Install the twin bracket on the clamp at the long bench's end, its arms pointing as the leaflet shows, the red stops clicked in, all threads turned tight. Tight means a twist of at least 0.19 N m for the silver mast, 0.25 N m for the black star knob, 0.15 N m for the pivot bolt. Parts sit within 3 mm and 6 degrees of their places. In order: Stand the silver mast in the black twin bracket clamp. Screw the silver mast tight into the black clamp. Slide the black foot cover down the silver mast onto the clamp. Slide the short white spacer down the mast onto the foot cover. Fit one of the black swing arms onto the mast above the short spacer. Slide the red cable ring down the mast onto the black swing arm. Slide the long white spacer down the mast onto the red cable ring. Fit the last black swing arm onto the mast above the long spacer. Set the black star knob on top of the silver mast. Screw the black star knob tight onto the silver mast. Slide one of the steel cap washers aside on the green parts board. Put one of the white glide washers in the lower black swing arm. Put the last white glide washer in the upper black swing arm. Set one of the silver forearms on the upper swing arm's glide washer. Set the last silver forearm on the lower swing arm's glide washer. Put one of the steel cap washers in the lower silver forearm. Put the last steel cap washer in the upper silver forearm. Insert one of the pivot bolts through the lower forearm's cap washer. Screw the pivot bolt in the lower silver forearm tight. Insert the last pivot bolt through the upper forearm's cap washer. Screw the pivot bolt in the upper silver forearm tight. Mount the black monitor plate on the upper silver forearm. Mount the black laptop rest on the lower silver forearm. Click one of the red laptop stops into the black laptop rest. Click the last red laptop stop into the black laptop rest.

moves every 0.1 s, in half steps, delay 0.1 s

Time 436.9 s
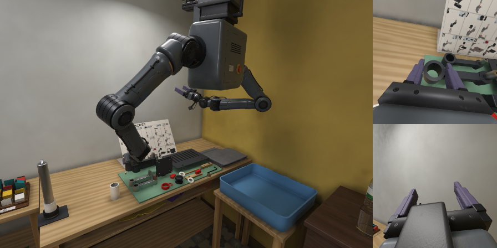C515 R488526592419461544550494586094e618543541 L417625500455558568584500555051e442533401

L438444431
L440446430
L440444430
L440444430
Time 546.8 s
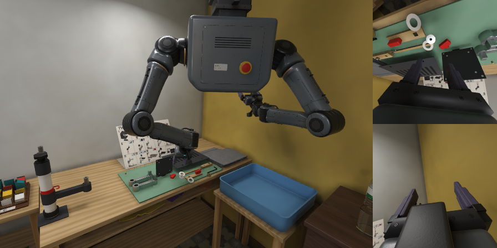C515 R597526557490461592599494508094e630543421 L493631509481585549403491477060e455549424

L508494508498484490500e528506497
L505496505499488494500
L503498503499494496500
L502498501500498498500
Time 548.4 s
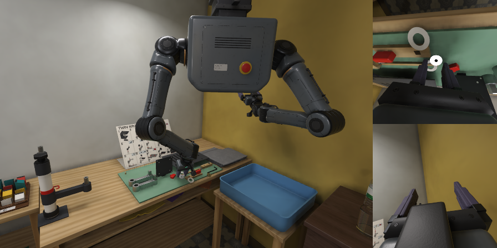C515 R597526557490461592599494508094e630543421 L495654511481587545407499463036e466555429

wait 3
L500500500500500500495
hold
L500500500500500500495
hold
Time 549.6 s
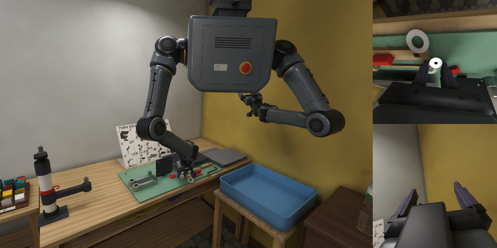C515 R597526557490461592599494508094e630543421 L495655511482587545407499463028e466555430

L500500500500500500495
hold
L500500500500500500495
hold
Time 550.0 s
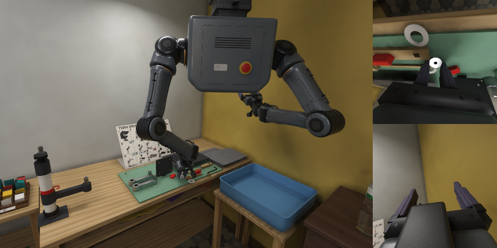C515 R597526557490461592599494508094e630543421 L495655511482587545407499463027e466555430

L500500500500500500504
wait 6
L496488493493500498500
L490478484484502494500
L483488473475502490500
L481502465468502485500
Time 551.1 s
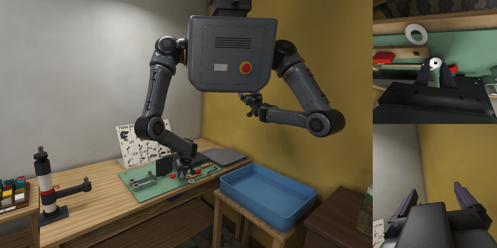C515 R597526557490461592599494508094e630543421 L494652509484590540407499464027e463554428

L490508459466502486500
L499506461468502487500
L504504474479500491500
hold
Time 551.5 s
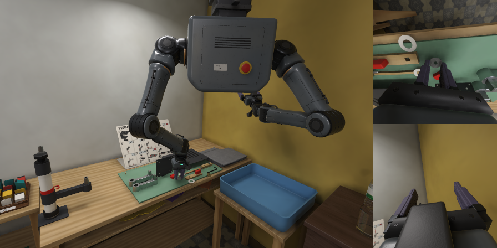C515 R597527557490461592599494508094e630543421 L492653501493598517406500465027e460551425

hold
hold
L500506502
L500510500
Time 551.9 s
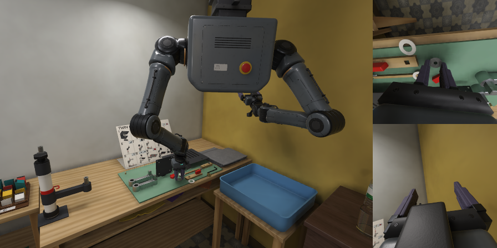C515 R597526557490461592599494508094e630543421 L492654500495599514406500465027e462551425

L500512500
L500512500
L500508502
hold
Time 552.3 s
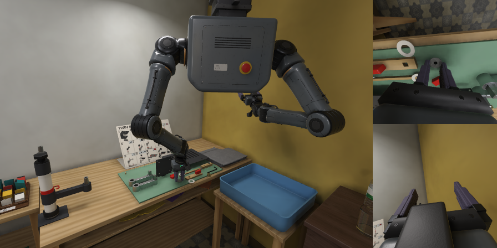C515 R597526557490461592599494508094e630543421 L492656500495599514406500465027e462552425

hold
hold
L500500500500500500511
hold
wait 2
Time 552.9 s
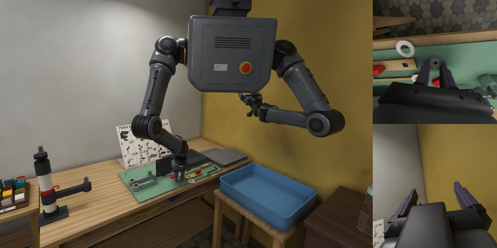C515 R597526557490461592599494508094e630543421 L492656500495599514406500465029e462552425

hold
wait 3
L500472500
L500446500e474486488
L500444498
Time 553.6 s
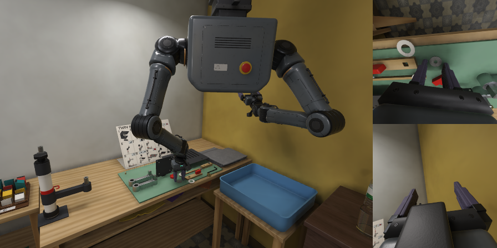C515 R597526557490461592599494508094e630543421 L492654500495599514406500465038e462551425

L498454499
L500472500
hold
hold
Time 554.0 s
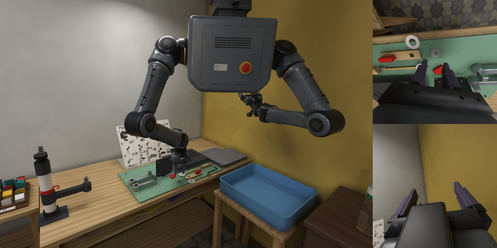C515 R597527557490461592599494508094e630543421 L492644500495599514406500465038e457549422

hold
L502500501
L509500504500500498500e498504507
L523500511501500496500e494506516
L537500518502498491500e489510523
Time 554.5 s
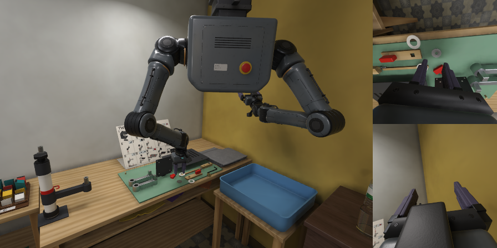C515 R597527557490461592599494508094e630543421 L493644501495599514406501465038e457549423

L550500521501498489500e485514532
L558500519499500488500e481516540
L562498516497498486500e480516546
L560498510495498487500e477516551
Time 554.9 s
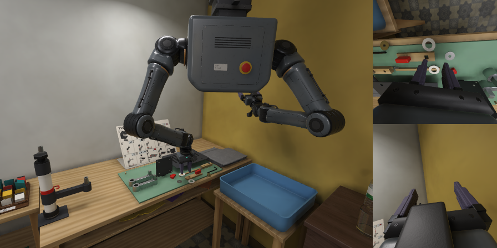C515 R597526557490461592599494508094e630543421 L503644505503599514407508464038e454552430

L554500503493498489500e476514555
L544502495492498494500e475512558
L530504488491498496500e475508558
L515508484490496500500e475504558
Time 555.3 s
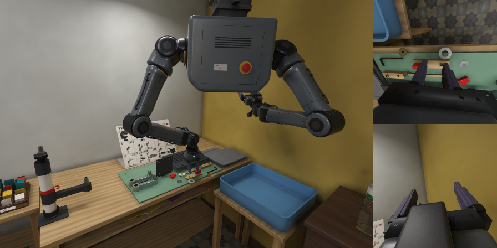C515 R597527557490461592599494508094e630543421 L516644505509599509408512462038e447555446

L502508481491496504500e476502555
L489508482491496506500e479500548
L480508484492494508500e481498542
L478508487494496508500e486498536
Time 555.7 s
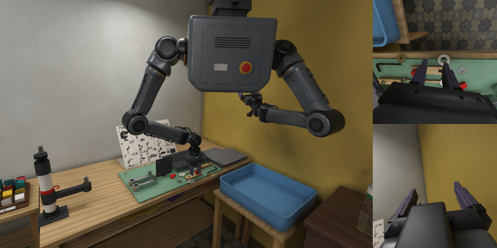C515 R597527557490461592599494508094e630543421 L516646502506600504409507459038e443556455

L479506491496496507500e488498528
L484504494497496505500e492498518
L491502496497498503500e497498511
L496502499e501500504
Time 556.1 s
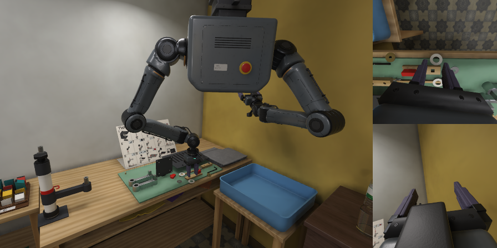C515 R597526557490461592599494508094e630543421 L511647499501600501410501456038e440555462

Le502500500
hold
hold
L510494514514494507500
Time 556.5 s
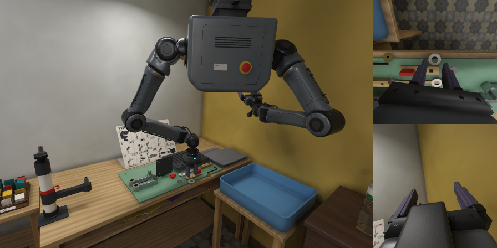C515 R597526557490461592599494508094e630543421 L511647499500600500410500455038e440555463

L516490525526488514506
L511490520529486518500
L499492506529484518500
L484498494529484518500
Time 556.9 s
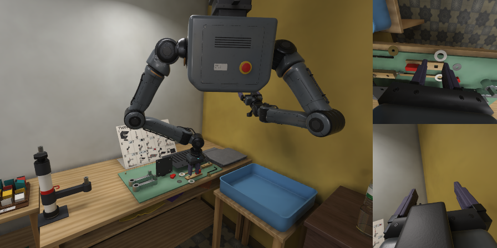C515 R597526557490461592599494508094e630543421 L513645503489598517415500448038e439553480

L476506485525486519500
L483506488515492513500
hold
hold
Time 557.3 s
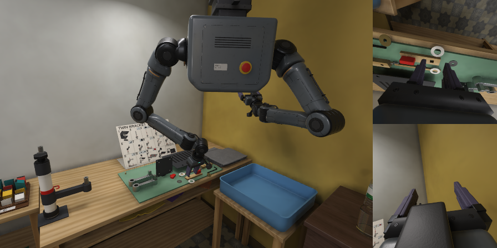C515 R597526557490461592599494508094e630543421 L510646502477592531419500441044e443552494

L500500498
hold
hold
hold
L501520498
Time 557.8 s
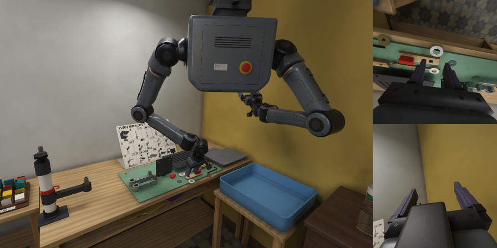C515 R597526557490461592599494508094e630543421 L509646501477593531419500441044e443552493

L501538498500500498500
L501538498
L500530500
L500524502
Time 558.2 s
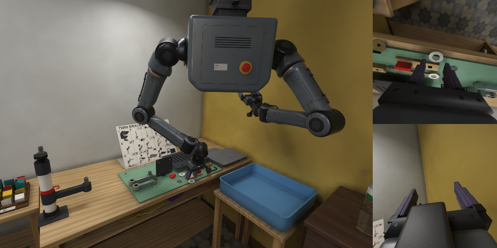C515 R597527557490461592599494508094e630543421 L510652501478593530419500441044e445554491

L500518500
hold
hold
L500500500
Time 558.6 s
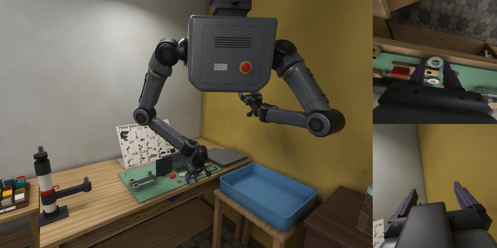C515 R597526557490461592599494508094e630543421 L510656501478593530419500441044e447555490

hold
hold
L500500500500500500495
hold
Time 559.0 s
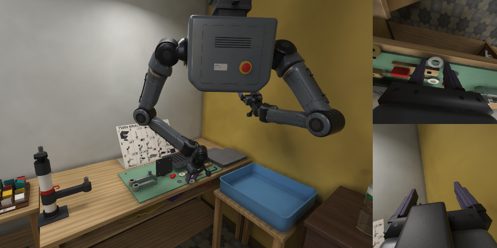C515 R597526557490461592599494508094e630543421 L510656501478593530419500441044e447555490

L500500500500500500495
hold
L500500500500500500495
hold
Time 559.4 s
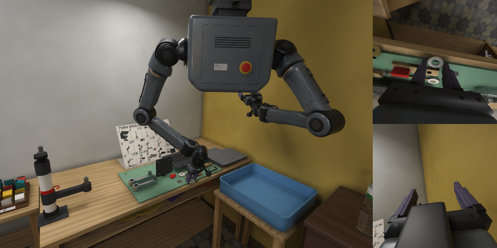C515 R597526557490461592599494508094e630543421 L510656501478593530419500441039e447555490

L500500500500500500495
hold
hold
L500500500500500500495
hold
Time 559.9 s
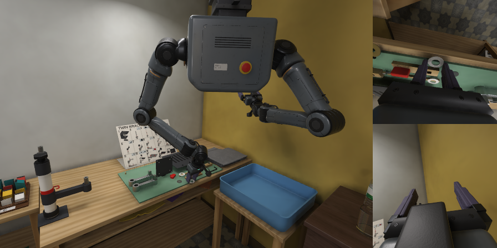C515 R597526557490461592599494508094e630543421 L510656501478593530419500441036e447555490

L500500500500500500495
L500500500500500500504
hold
hold
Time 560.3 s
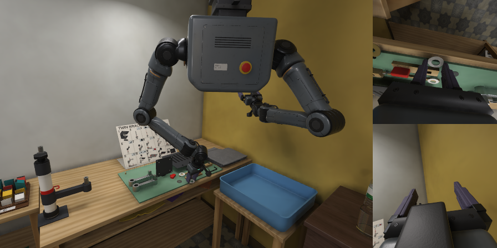C515 R597526557490461592599494508094e630543421 L510656501478593530419500441036e447555490

hold
hold
hold
hold
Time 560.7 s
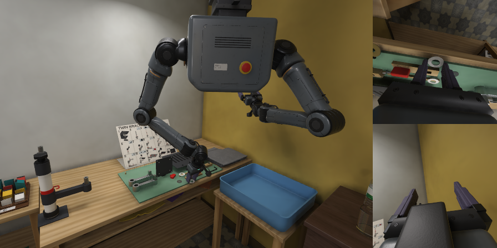C515 R597526557490461592599494508094e630543421 L510656501478593530419500441036e447555490

hold
hold
L496478499
L486458495498500499500
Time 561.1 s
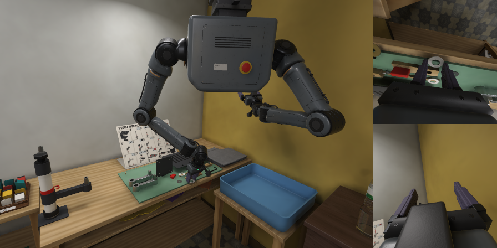C515 R597526557490461592599494508094e630543421 L510656501478593530419500441036e447555490

L457458484493500496500e438470501
L426466469490500494500e415456488
L408470463490500492500e405444474
L406474459487500491500e405436464
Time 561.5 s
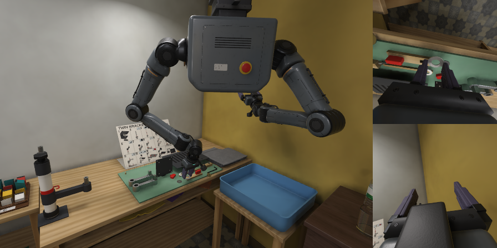C515 R597526557490461591599494508094e630543421 L501647498481595526419500441036e434548490

L406476461487500491500
L407476463487500491500
L406476459487500491500
L406476459487500491500e435414469
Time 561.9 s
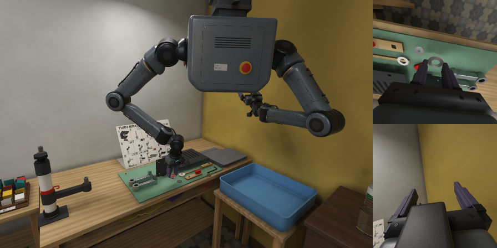C515 R597526557490461591599494508094e630543421 L480641489488598517419500441036e414533482

L404478462487500491500e442410475
L405480464489500490500e452412473
L404480462492500494500
L403482464495500497500
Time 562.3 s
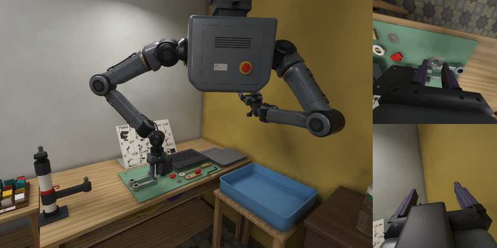C515 R597526557490461592599494508094e630543421 L458636481495600508419501441036e401514475

L401482467498508499500
L400480469500518498500
L400478471500526500500
L401476473500532500500
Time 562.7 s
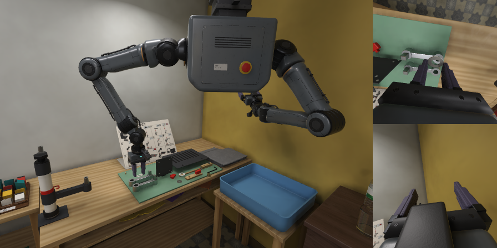C515 R597526557490461592599494508094e630543421 L437632473497600506416501446036e396497468

L403474474500534500500
L401472473500534502500
L401470473500534502500
L401470475500534500500
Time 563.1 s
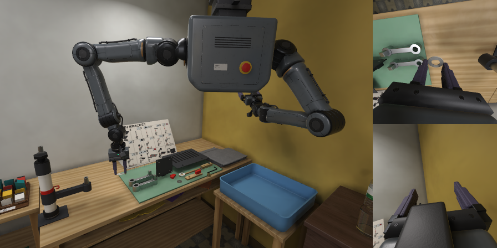C515 R597526557490461592599494508094e630543421 L412625467499600507404500472036e394481463

L403472474500534500500
L405472474500532500500
L416474477500528500500
L430478482500524500500
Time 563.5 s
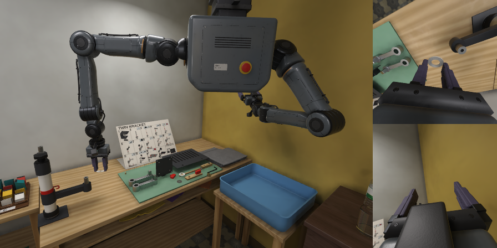C515 R597526557490461592599494508094e630543421 L391619461500600507400501497036e394473461

L460490489500514500500
hold
hold
hold
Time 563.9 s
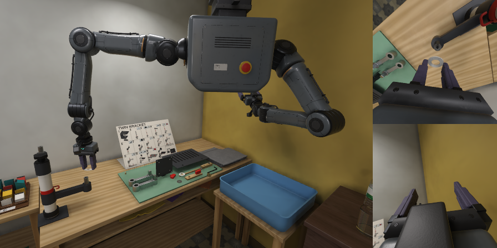C515 R597526557490461592599494508094e630543421 L383617460501600507400501506036e394473461

hold
hold
hold
L499510488
L498520474
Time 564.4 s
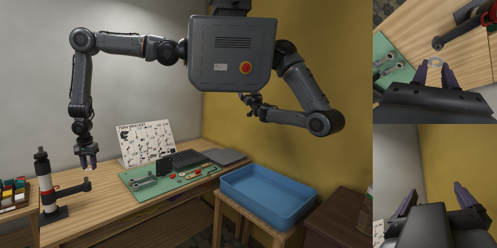C515 R597526557490461592599494508094e630543421 L384617460501600507400501506036e394473461

L499522471500502502500
L499518480
L499512488
L500508490
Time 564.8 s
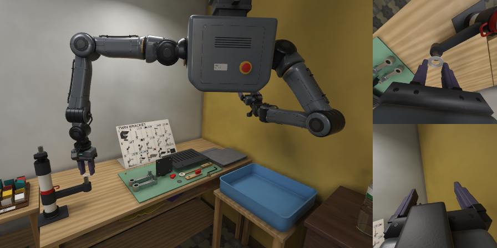C515 R597526557490461592599494508094e630543421 L383622454501600507400500507036e394478462

L498504492
L499502494
L501500494
L501500496
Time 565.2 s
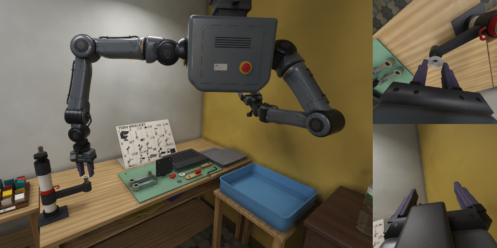C515 R597526557490461592599494508094e630543421 L383622453500600507400500507036e394479462

L500502498510500500500
L500502498522498499500
L501502496528498497500
L500504498529500499500
